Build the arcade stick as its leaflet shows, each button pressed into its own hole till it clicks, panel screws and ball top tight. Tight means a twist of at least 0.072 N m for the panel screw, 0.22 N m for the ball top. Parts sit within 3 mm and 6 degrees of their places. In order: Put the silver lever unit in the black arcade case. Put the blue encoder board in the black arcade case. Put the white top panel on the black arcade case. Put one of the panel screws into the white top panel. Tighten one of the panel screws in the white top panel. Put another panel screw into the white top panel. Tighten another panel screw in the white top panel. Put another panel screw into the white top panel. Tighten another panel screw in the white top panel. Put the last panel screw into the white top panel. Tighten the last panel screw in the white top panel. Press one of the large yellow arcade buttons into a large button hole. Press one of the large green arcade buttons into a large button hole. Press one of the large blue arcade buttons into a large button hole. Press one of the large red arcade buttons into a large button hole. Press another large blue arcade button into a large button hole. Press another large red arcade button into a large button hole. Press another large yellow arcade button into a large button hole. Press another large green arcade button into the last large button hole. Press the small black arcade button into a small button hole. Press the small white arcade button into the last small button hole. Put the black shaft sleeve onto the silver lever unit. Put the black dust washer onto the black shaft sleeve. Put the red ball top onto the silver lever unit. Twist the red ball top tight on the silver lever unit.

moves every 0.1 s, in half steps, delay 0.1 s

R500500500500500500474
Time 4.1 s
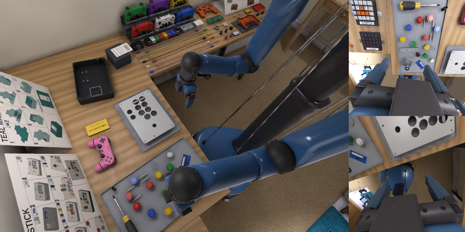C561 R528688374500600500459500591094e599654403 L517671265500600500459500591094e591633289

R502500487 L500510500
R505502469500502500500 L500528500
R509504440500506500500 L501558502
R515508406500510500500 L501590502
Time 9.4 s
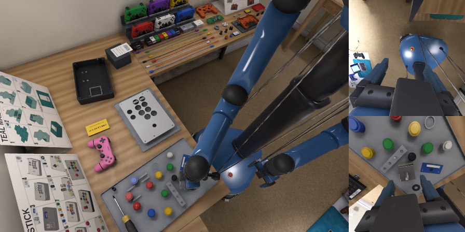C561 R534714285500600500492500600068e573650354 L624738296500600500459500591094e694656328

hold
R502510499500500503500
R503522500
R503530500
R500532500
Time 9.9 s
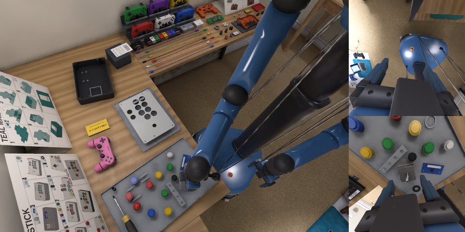C561 R534716285499600500491500600068e574651354 L624738296500600500459500591094e694656328

R500534500
R498536501
R500534500
R500532500
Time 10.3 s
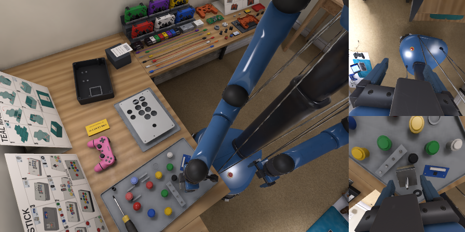C561 R534724285499600500492500600068e573650353 L624738296500600500459500591094e694656328

R500530500
R500526500
R500514500
hold
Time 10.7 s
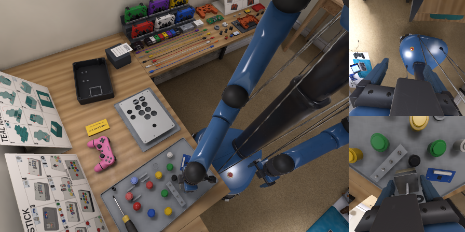C561 R534731285499600500492500600068e572648351 L624738296500600500459500591094e694656328

hold
R500500500500502500476
hold
hold
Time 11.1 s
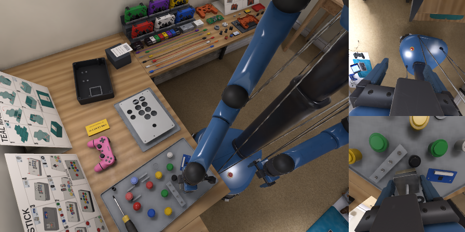C561 R534731285499600500492500600068e572647351 L624738296500600500459500591094e694656328

hold
hold
hold
R501498502
R500488500
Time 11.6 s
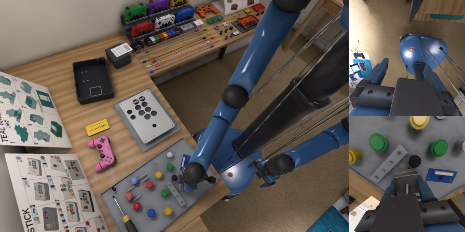C561 R534731284499600500492500600054e572647351 L624738296500600500459500591094e694656328

R500474500
R500454500
R501436502
R500422500
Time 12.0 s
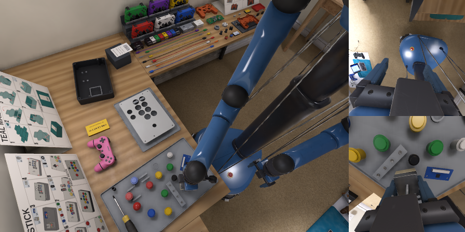C561 R534726285499600500492500600053e573649353 L624738296500600500459500591094e694656328

R500418500
R500436500
R500460500
R500480500
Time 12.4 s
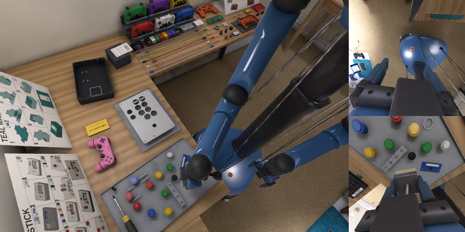C561 R534710285499600500492500600053e574651354 L624738296500600500459500591094e694656328

hold
hold
hold
B500498502
B500492508
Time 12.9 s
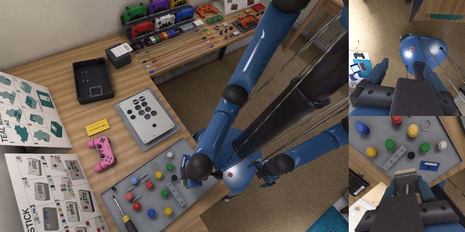C561 R534707285499600500492500600053e574651354 L624738296500600500459500591094e694656328

B500483518
B501474527
B502467535
B502459542
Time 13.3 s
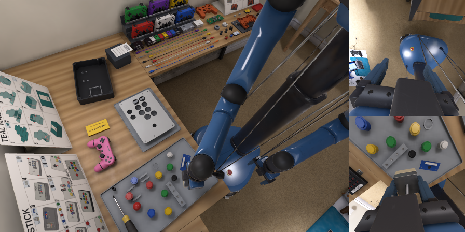C561 R536708285499600500487499599053e572651357 L625738300500600501454499589094e692656336

B502453549
B503448555
B504444560
B505441563
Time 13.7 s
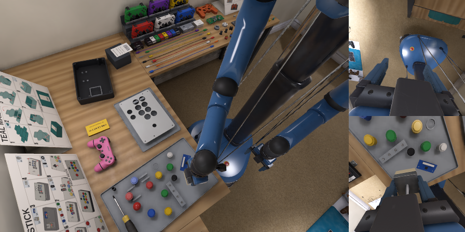C561 R539707288499600500473500596053e564651364 L624738317500600500442500581094e686656362

B505439564
B505439564
B504440564
B504442562
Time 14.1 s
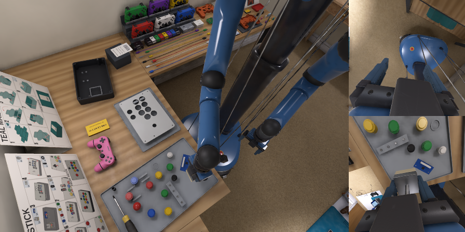C561 R541707292499600500455500589053e551651372 L620738337500600500427500568094e672656393

B504446557
B503451552
B502457546
B502464539
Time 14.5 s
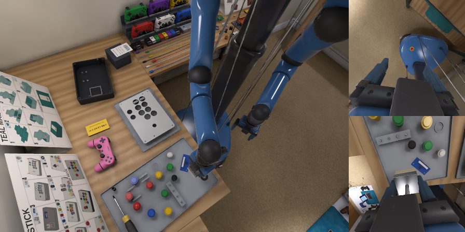C561 R544707296499600499439500580053e539651376 L613738354500600500416500554094e654656419

B501471531
B500479522
B500487513
hold
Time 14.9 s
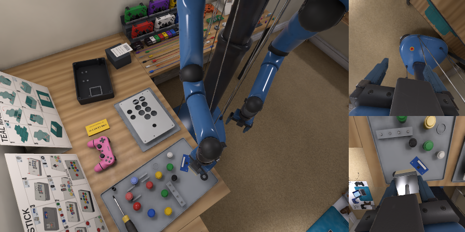C561 R544707299499600499432500573053e532651378 L608738363500600500411500546094e643656431

hold
R488500510500502500500
R468498527
R440498550500504500500
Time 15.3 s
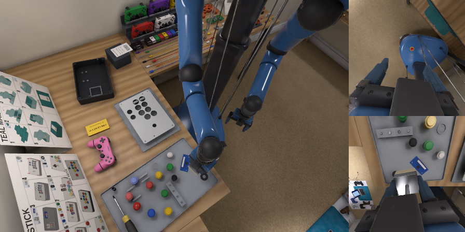C561 R544708300499600499432500573053e531652379 L608738364500600500411500545094e641656432

R416498568500508500500
R404500579500510500500
R404500581501510502500
R405500580503508500500
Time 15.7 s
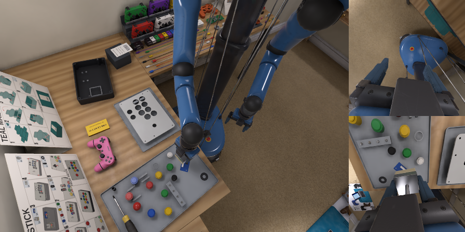C561 R527707313500600499436501577053e524661393 L607738364500600500411500545094e641656432

R404500579503508500500
R404500579501510502500
R404500581500510500500
R402500583500508500500
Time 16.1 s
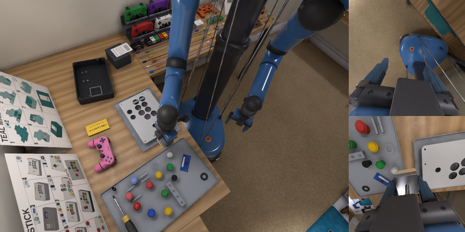C561 R506707330499600499441500581053e518667408 L607738364500600500411500545094e641656432

R402500580501508502500
R402498580501508502500
R402498580501510502500
R404500579501510502500
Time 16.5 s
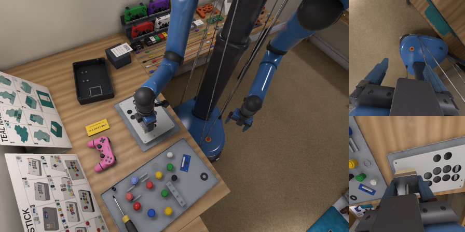C561 R484707348500600499446501584053e515670420 L607738364500600500411500545094e641656432

R402500580501508502500
R402500580503508500500
R401500578501510502500
R401500578501510502500
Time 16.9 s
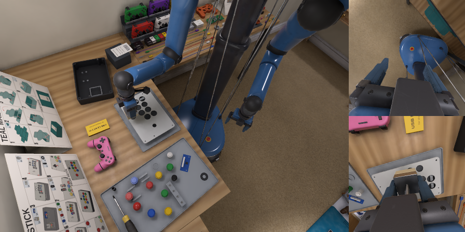C561 R463707366500600500452500588053e513670425 L607738364500600500411500545094e641656432

R402498580501508502500
R401498581501508502500
R400498580501510502500
R401498578501510502500
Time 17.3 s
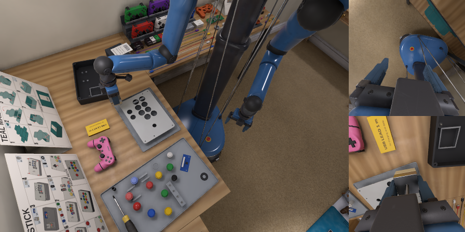C561 R442707384500600500458500591053e507670425 L607738364500600500411500545094e641656432

R401500578501508502500
R401502578500508500500
R409506575500508500500
R432524555501506502500
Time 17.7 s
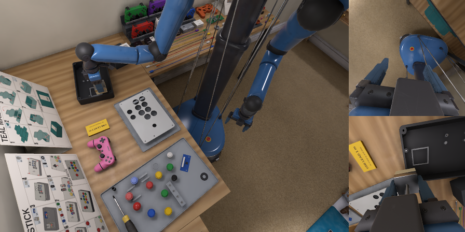C561 R420708401500600500465500594053e494667426 L607738364500600500411500545094e641656432

R457544533501504502500
R479556515
R493560504
R499554498
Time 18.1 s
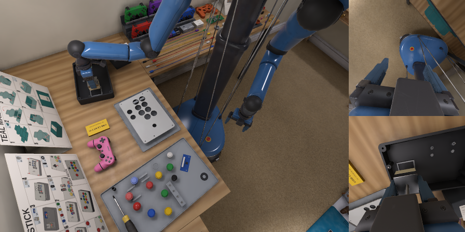C561 R410717410500600500468500595053e488664427 L607738364500600500411500545094e641656432

R500542500
R500522500
hold
hold
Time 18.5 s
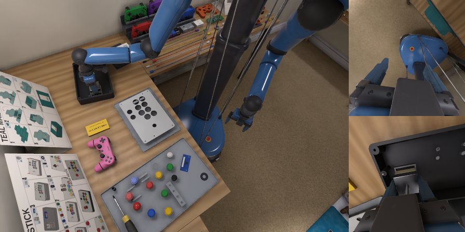C561 R410726410500600500468500595053e488664427 L607738364500600500411500545094e641656432

hold
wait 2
R499498498
hold
hold
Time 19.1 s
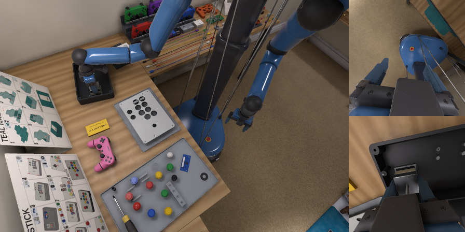C561 R410726409500600500468500595053e488664427 L607738364500600500411500545094e641656432

hold
R497498500
hold
R498502501
R500508500
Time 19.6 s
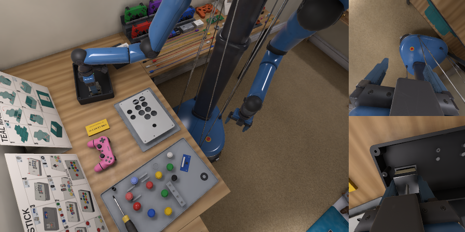C561 R409726409500600500468500595053e487664427 L607738364500600500411500545094e641656432

R500510500
R500512500
R500514500
R501516502
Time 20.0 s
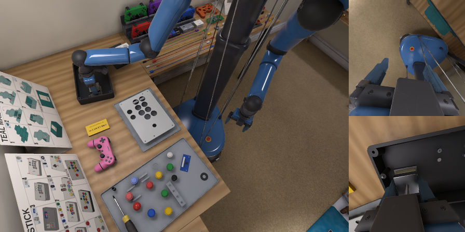C561 R409729409500600500468500595053e487664427 L607738364500600500411500545094e641656432

hold
R502502499
hold
hold
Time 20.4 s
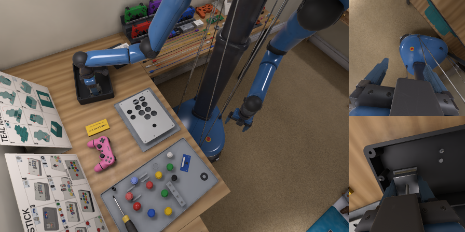C561 R409731409500600500468500595053e487664427 L607738364500600500411500545094e641656432

R501502502500500500510
R501502502500500500509
hold
hold
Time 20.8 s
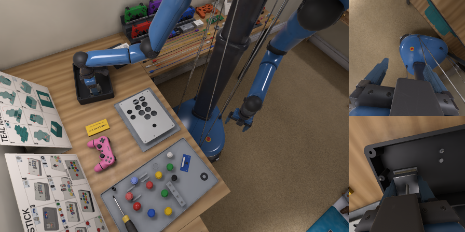C561 R409731409499600500468500595053e487664427 L607738364500600500411500545094e641656432

hold
hold
R499496498
R499484498
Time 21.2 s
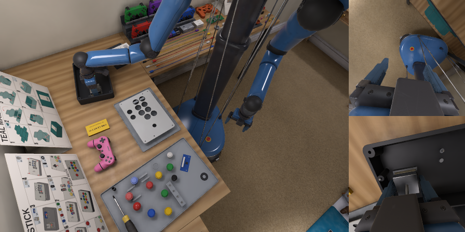C561 R409731410499600500468500595062e487664427 L607738364500600500411500545094e641656432

R500466500
R501442502
R500426500
R500434500
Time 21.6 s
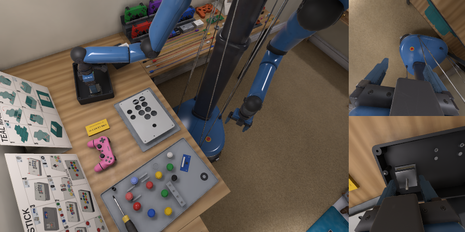C561 R409722409499600500468500595062e488664427 L607738364500600500411500545094e641656432

R500454500
R500478500
hold
R500500500
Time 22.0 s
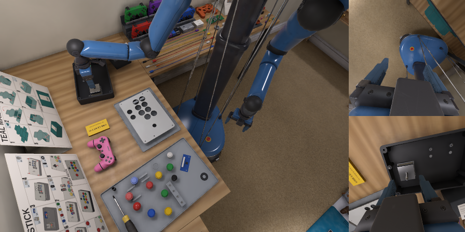C561 R409713409499600500468500595062e487664427 L607738364500600500411500545094e641656432

hold
R502500499500500500460
R514500488500498500500
R531500474500494500500
R556498455500486500500
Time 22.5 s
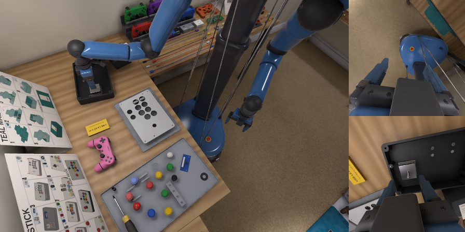C561 R411713408499600500467500594062e488664427 L607738364500600500411500545094e641656432

R580500437500480500500
R591500428500478500500
R596500424500478500500
R594500423500478497500
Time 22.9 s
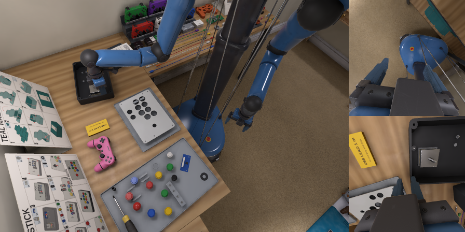C561 R429713394499600500453499588022e500668426 L607738364500600500411500545094e641656432

R594500423500478497500
R594500423499478498500
R596500424499478498500
R594500423499478498500
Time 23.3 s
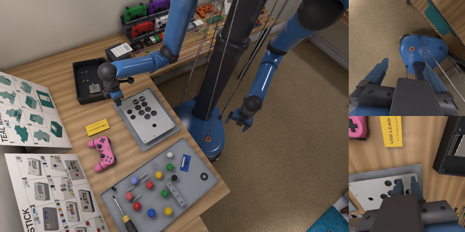C561 R450713377499600500439499579022e510670426 L607738364500600500411500545094e641656432

R594500423499478498500
R594500423499478498500
R596500421499476498500
R596500421499476498500
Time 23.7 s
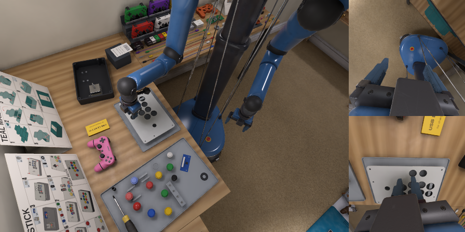C561 R471713360499600500426499568022e515671425 L607738364500600500411500545094e641656432

R593500421499478498500
R593500421499478498500
R596500421499478498500
R596498421499478498500
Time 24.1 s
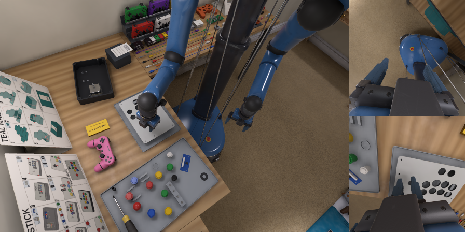C561 R492713343499600500416499554022e516670419 L607738364500600500411500545094e641656432

R593498421499478498500
R595500420499478498500
R595500420499478498500
R596498421499478498500
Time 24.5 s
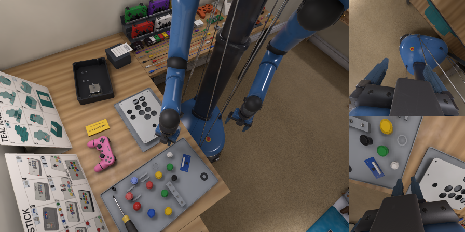C561 R513714326499600500408499539022e519667407 L607738364500600500411500545094e641656432

R593504424499478498500
R573528438500482500500
R549550459500488500500
R524554479499494498500
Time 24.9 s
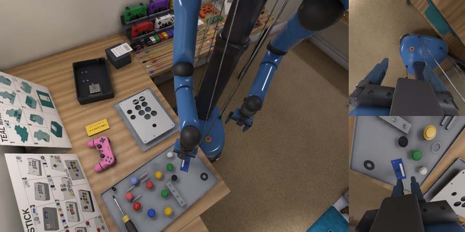C561 R531718312499600501403499525022e525661392 L607738364500600500411500545094e641656432

R506542492
R499524498
hold
hold
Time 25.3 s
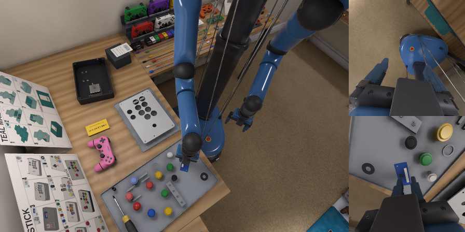C561 R533726310500600500403500523022e526659389 L607738364500600500411500545094e641656432

hold
R499510498
R500522500
R502534499
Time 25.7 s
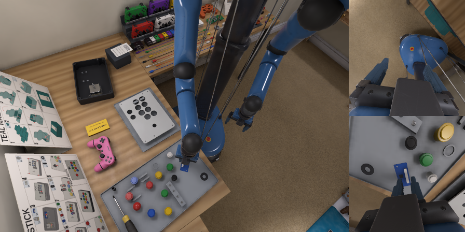C561 R533727310500600500403500523022e526659389 L607738364500600500411500545094e641656432

R502540499
R501534502
R501524502
R500512500
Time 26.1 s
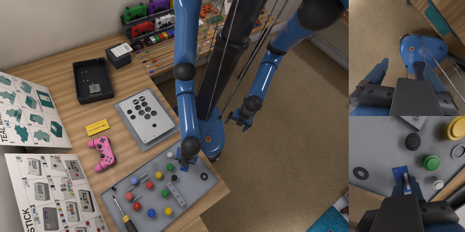C561 R533735310500600500403500523022e526658388 L607738364500600500411500545094e641656432

hold
hold
R500500500500498500478
hold
hold
